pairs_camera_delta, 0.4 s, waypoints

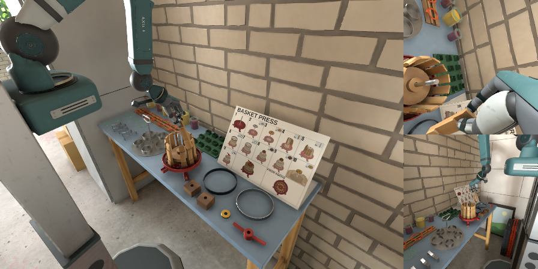R -89 -48 866, 40 87 27, 38 -43 82, 0, tips 15 35 124, 16 55 126, 6 44 72. Base. Camera 1535, -7 -83 -55

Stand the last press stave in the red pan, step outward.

position x=-41 y=+83 z=+27 rotation rx=+0.6 ry=-1.0 rz=-17.3 grip=+1 thumb thumb_x=+0 thumb_y=+3 thumb_z=-1 index index_x=+0 index_y=-2 index_z=-1 middle middle_x=+0 middle_y=+0 middle_z=+0 | base forward=+0 left=+0 turn_left=+0.0
